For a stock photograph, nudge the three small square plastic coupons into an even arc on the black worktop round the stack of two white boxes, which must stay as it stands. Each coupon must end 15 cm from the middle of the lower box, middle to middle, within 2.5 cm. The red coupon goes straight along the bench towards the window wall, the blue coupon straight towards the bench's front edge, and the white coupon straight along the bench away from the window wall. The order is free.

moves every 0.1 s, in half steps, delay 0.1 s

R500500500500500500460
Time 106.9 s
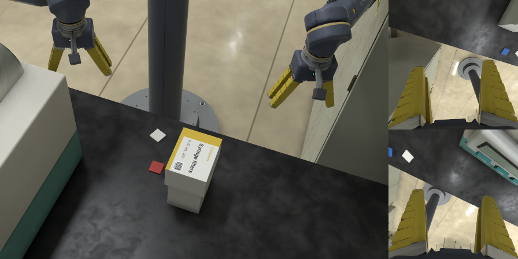C553 R440724470500600500400500492110e363674508 L578719447500600500400500492110e619675522

R507506492495502504500
R518518480487504511500
R531530470479506516500
R543536462474508517500
R553540459471510518500
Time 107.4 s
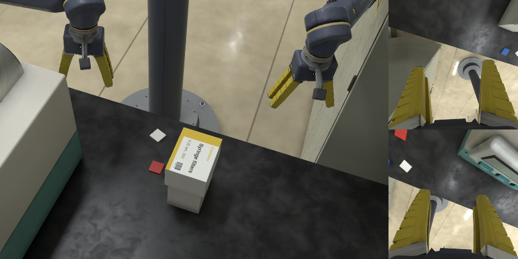C553 R445729465491599489400491497086e369676504 L579719447500600500400500492110e619675522

R561542454471512518500
R562542448471514514500e586536459
R564544440471516511500
R560548433474516506500
R552548426476516502500
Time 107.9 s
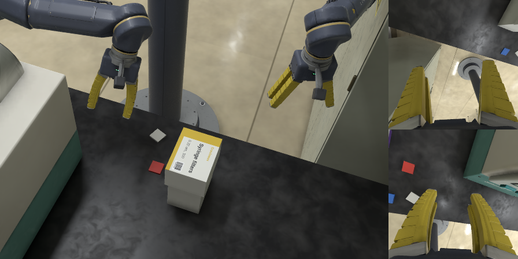C553 R463742449474590466404479516071e395687491 L579719447500600500400500492110e619675522

R542550423479518497500
R536552421483518490500
R529556422486518485500
R520562426488518481500
R514566439492516482500
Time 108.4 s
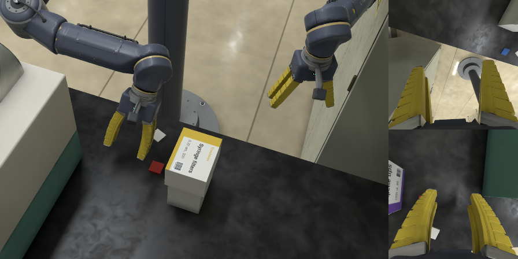C553 R472757428475587458407490536071e410698490 L579719447500600500400500492110e619675522

R508566458495514481500
R505556480497510485500
R500542493
R498524499
R500510500
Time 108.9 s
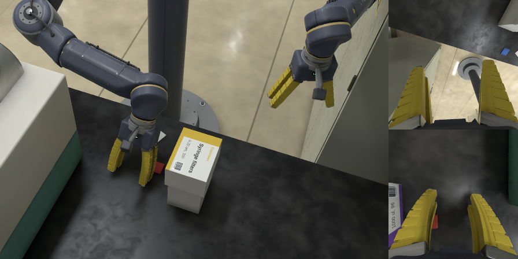C553 R474770422480589459410499543071e414705492 L579719447500600500400500492110e619675522

hold
hold
R505504512
R511502525
R521502544
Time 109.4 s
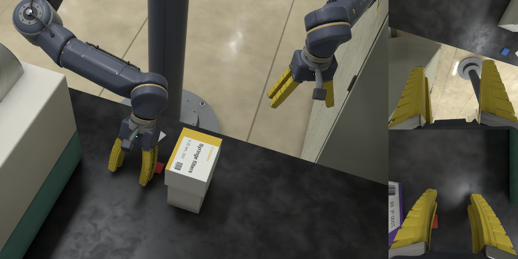C553 R474770423480589458410500543071e413705492 L579719447500600500400500492110e619675522

R526502559504500498500
R529504563509500496500
R527504557512502495500
R522504545512502495500
R514504531509500496500
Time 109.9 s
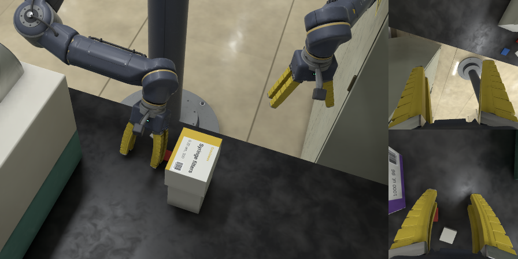C553 R482770439483592464410500543071e413708494 L579719447500600500400500492110e619675522

R507502516
R503502506
R501502503
hold
R499500502 L497502501500502500460
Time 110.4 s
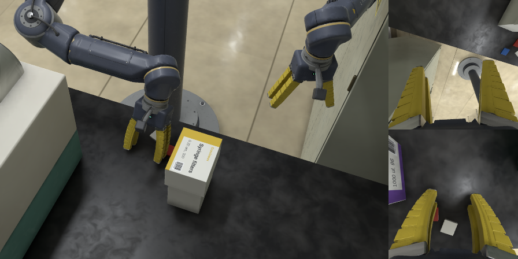C553 R483770441484592465409500542071e413708494 L579719447500600500400500492110e619675522

R495482501 L480510502500510500500
R486460504 L457520503500522500500
R465442512503500499500e456462493 L432530507500536500500
R444434525504500498500e434454499 L413538510501544503500
R427438534505500499500 L404540510501550503500
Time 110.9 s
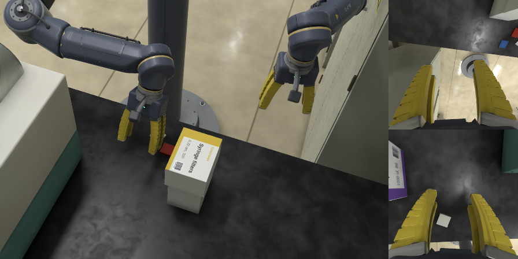C553 R475759444485593466409500542071e403701493 L565726449499600500402499517071e612681519

R418448538505500499500 L402540510499552502500
R413456540505500499500 L400540509499550502500e438548483
R410458540505498499500 L400538509499550502500e434548483
R409460542505498499500 L400540509499550502500e430544485
R409460542507500500500 L400538509499550502500e429542487
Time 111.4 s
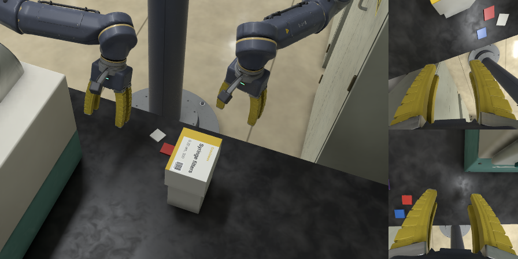C553 R455747454487594469409500541071e383693499 L540735451498600501419498558070e599691515

R410462540 L399540511499552502500e425542489
R416462537504500500500 L402540510499552502500e423542493
R434468531 L402540510496550502500
R453476521504500500500 L402544510496550502500
R475488511 L404548510499550502500
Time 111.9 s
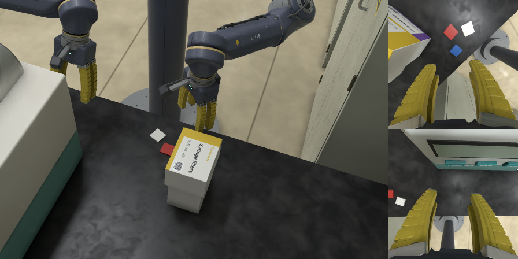C553 R433737465487595473409499540071e360682513 L510748454496600501460498592070e573704513

L407550509498550503500
R498500499500500500500 L412556509496550502500
L419562509496550502500
L436564507496544502500
L459562504496534502500
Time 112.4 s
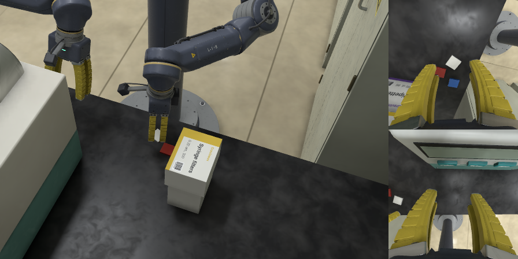C553 R431737465487595473408499540071e359682514 L488762456495600502502498600070e555711514

L481548501496520502500
L493536500
L503520499
hold
hold
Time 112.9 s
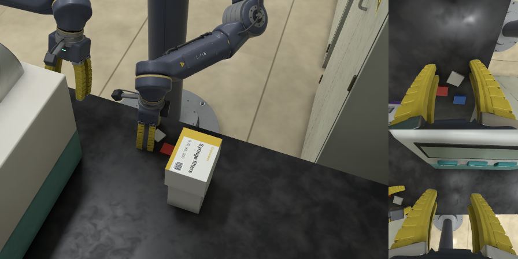C553 R431737465487595473409499540071e359682514 L484772457494600501515500599070e549715517

L514502504
L529502505
L550502501500500500500
L567502495e549512507
L585502489
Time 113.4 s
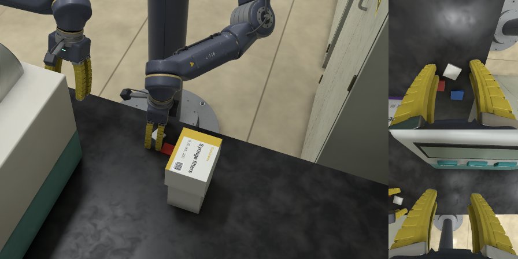C553 R431737465487595473408499540071e359682514 L494771457493600501515500599070e557718519

L593504487
L596504486
L597504484
L599504485499502497500
L601504484
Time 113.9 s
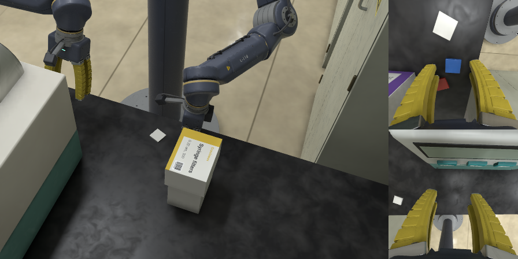C553 R431737465487595473408499540071e359682514 L518771453493600501515500599070e575718521

L599502485
L596504486
L583504488
L573502489
L555502492
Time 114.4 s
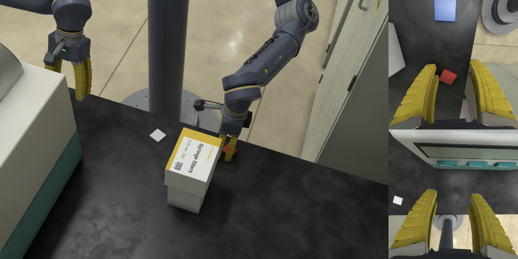C553 R431737465487595473408499540071e359682514 L541772450494600500516501599070e588716524

L538502494
L518502497
hold
hold
hold
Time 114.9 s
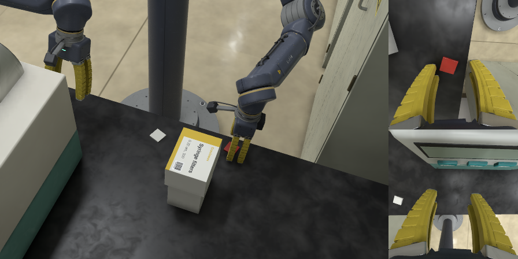C553 R431737465487595473409499540071e359682514 L547772449494600500516501599070e591716525

L500488500
L500474500498498499460e502496497
L497470498489490496460
L495474501479484492460
L494476506473482491500
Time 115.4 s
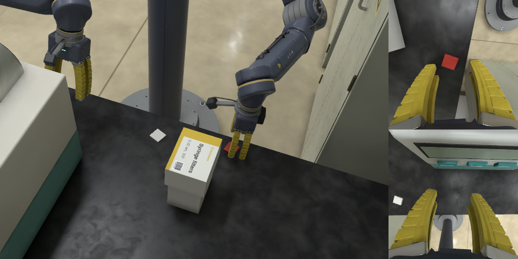C553 R431737465487595473409499540071e359682514 L546766449498600491510509599067e594716527

L492476509469482494460
L489482512469482494460
L488488514470480496460
L486500517470482496468
L488508516470482496500
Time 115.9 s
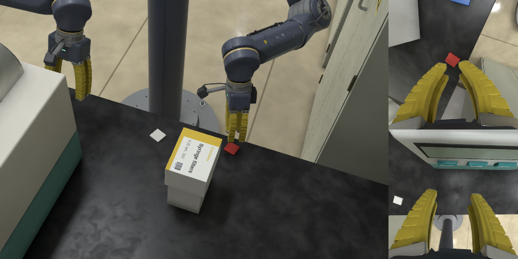C553 R431737465487595473408499540071e359682514 L544762452506594466495534594019e598721533

L490516513469482498500
L492522509469484498500
L494526506470486499500
L496526502474488501500
L500526500484494500500
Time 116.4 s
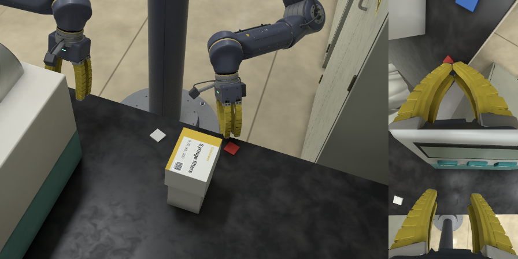C553 R431737465487595473408499540071e359682514 L542768455515579441481561577000e598733545

L500522500
L500514500
hold
hold
L504502489500498500500
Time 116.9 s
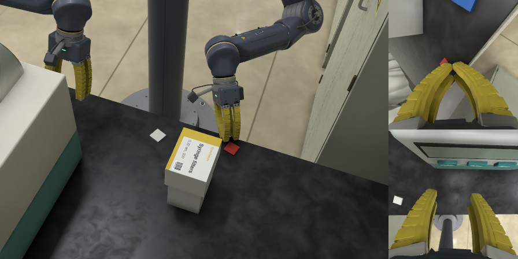C553 R431737465487595473409499540071e359682514 L542771455516578439481563575000e598734546

L508500474
L511500453498502499500
L515500437498506499500
L521500424496510500500
L523500416493516500500
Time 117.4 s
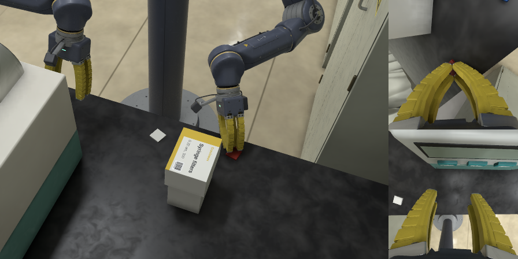C553 R431737465487595473409499540071e359682514 L545770441514577437484564575000e598729540

L521500411491522499500
L521500408492528498500
L516500408491530499500
L511500409490530501500
L505500420490526501500
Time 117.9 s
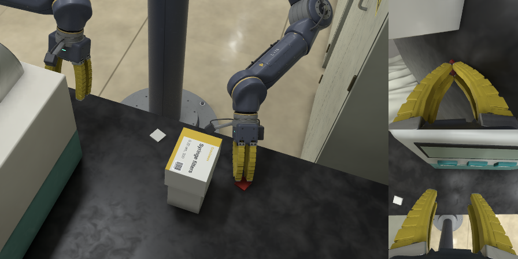C553 R431737465487595473409499540071e359682514 L549770417498572431502569572000e598717529

L503500430493520500500
L501500450495514501500
L501500466496510500500
L500500484
L500500493
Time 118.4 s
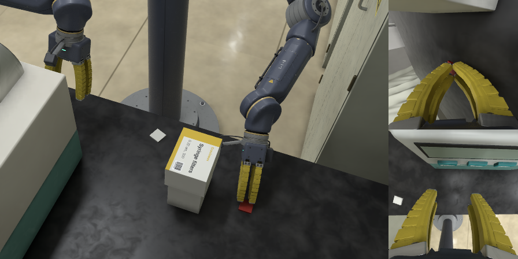C553 R431737465487595473409499540071e359682514 L550770405490569428510572568000e593712523

L498500499499500502500
hold
hold
hold
R522510499501488505460 L500484500
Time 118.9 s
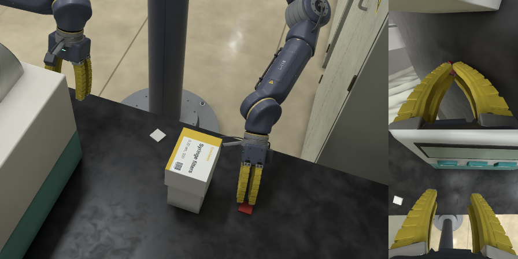C553 R431737465487595473409499540071e359682514 L550770405489569428510573568000e593712523

R547520499501474510460 L502464501
R574526496503460515460 L509440505502500501500
R590530496502450520500 L511426513503498502500
R601532496503446523500 L520426521
R604530495505446524460 L525434528503498502500e554468510
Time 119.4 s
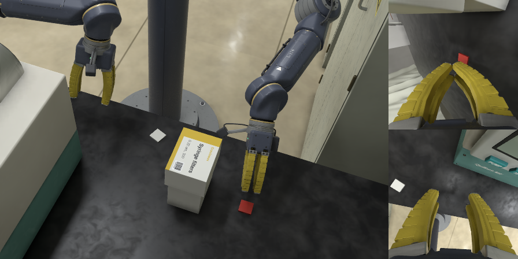C553 R452744464483594470401483503051e377689501 L552754408489569429509572569000e602706524

R602530494505446524460 L524448526
R601532496506446522462e603536462 L515462518
R601536496508446523500e605538470 L507480508
R600540495507446525500e605538478
R593548496507446525500
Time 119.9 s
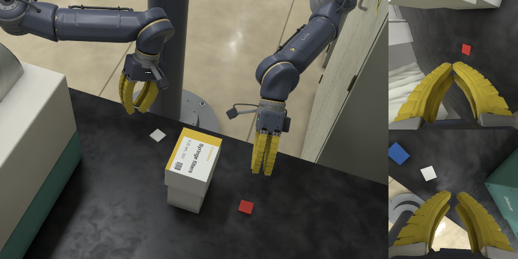C553 R477752463479592467416466457006e401696492 L556746412489570429508571570000e609702526

R584558498507446525500
R563562499506454522500
R539560500504464516500
R517550498502478508500
R504538500
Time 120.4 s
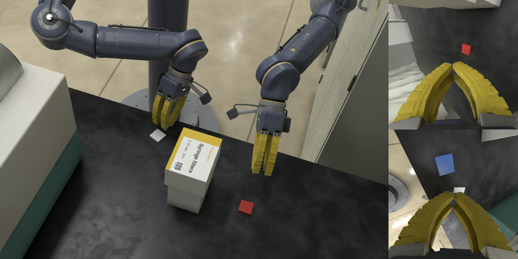C553 R495768462475590463450456426000e423707491 L556746412489570429508571570000e609702526

R497520501
hold
R497504501500500500500
hold
R497504498
R493504489
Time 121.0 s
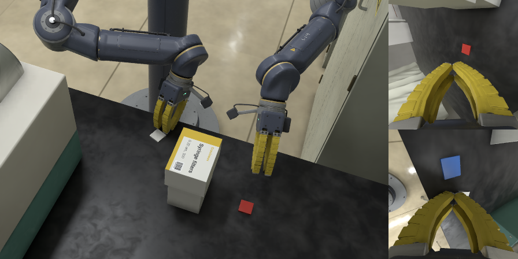C553 R495771462475589463451455425000e424710493 L556746412489570429508571570000e609702526

R487502479
R477502459497498501500
R469502445495492501500
R464502431491484504500
R463502421489478507500
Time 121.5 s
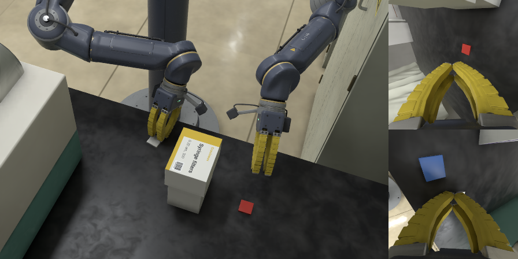C553 R489771451477588458457452423000e419709493 L556746412489570429508571570000e609702526

R464502419486480508500
R464500422485488505500
R468502431486494504500
R473502443488498505500
R479502460491500504500
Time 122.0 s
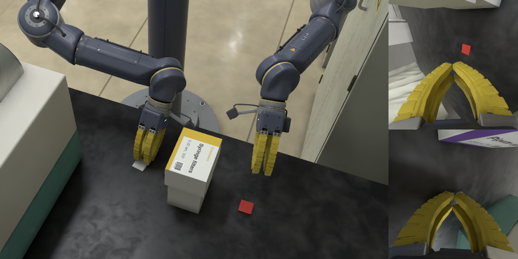C553 R481770432476581447468442425000e416706492 L556746412489570429508571570000e609702526

R485502470493500500500
R490502485496498500500
hold
R500502500
hold
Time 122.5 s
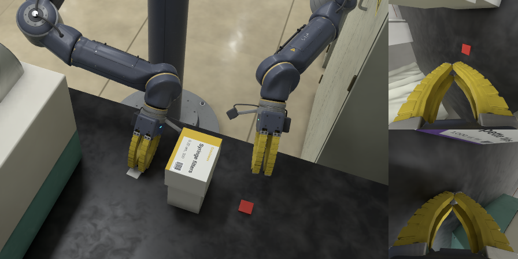C553 R479770428476579444469439427000e415706492 L556746412489570429508571570000e609702526

R500500500
R497484505
R490464513503500499500
R476446530506500497500
R459440548511498497540 L498500503502498501500
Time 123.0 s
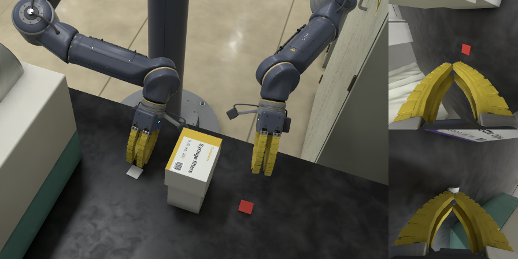C553 R476763431477580445469441426000e410703492 L556746412489570429508571570000e609702526

R447444564513496498540 L486504517504492505500
R440452572514496499540 L471506534505484507500
R436460574514496499540e420462519 L458504557509474512500
R435464576514498496540 L452498576513466514500
R436466579515498497540 L447496587515460513500
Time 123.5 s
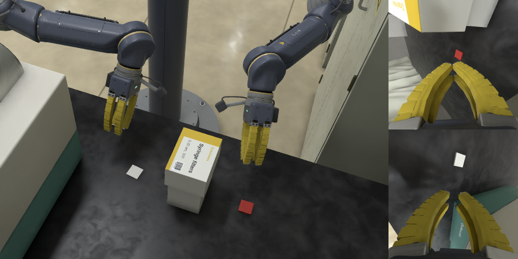C553 R460751450481587454471450418031e387694497 L548746424496574433488566574000e607707528

R436468579515496497540 L444496590515458513500
R434468578515496497540 L438500587516454512500
R434468578515498497540 L433506581517452507500
R434468578515498497538 L425514570517450503500
R436468579515496497500 L418524561518448501500
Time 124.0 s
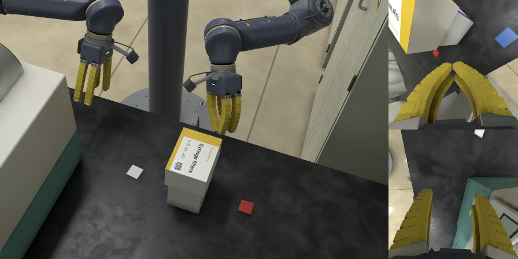C553 R443742471485592464473461412099e366684508 L530747447514583446450553569000e591717526

R437468577513496498500 L414534550517446498500
R440468572513496498500 L413546540515444495500
R451474557513498498500 L415556527512444491500e347520493
R464482542510498499500 L425562519511446488500
R483490522 L444560514510454487500
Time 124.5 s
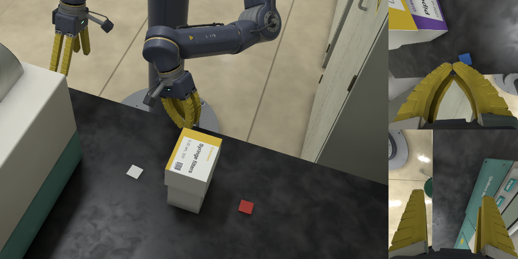C553 R429734488489596473476471408110e351675521 L508760456540587471424549542000e553725524

R495496509503500499500 L462554510505464487500
L482544503502478492500
L495534501
L500518500
hold
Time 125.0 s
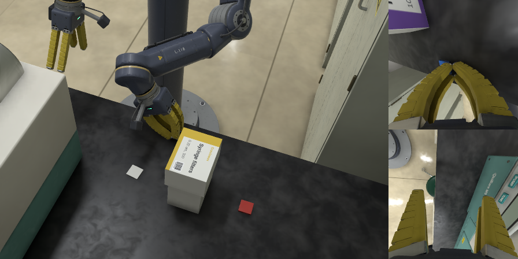C553 R428734489489596474476472407110e350674522 L503771457549585482420552530000e540724524

hold
L513502498500504500500
L528502495500508500500
R500500500 L547502486
L559502478
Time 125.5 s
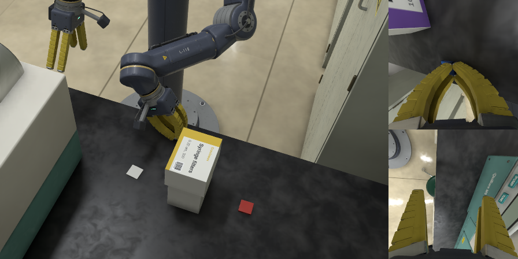C553 R428734489489596474476472407110e350674522 L507771457548585480421552533000e543724524

L565502475e554488487
L561502478
L549504482500502500500
L532504488
L516504493
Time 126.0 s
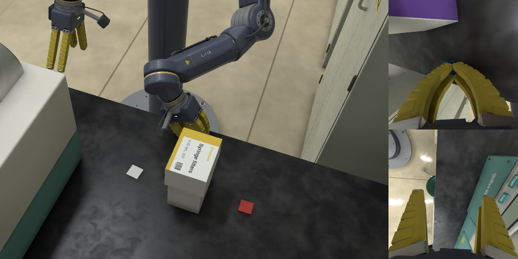C553 R428734489489596474476472407110e350674522 L522771451548585480422552533000e557722522

hold
hold
L502502501
hold
hold
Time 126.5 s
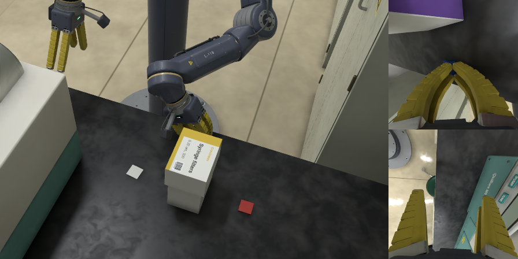C553 R428734489489596474476472407110e350674522 L523771450548585480422552533000e557722522

hold
L499484502
L500460504502500501540
L504436514501500505540e522492494
L510426527504500509540e553468480
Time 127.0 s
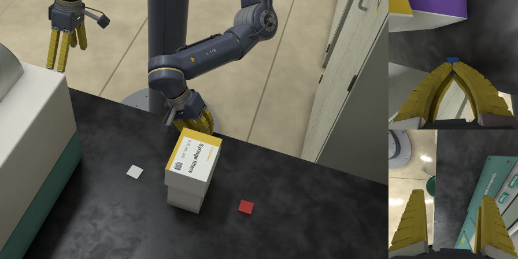C553 R428734489489596474476472407110e350674522 L523763452546586480421551534006e559721521

L516426537504502509540e580436465
L516432544505502507540e592408456
L519436555507500508540e595384455
L524438558508498509540e589374461
L521448547509498508540e566392473
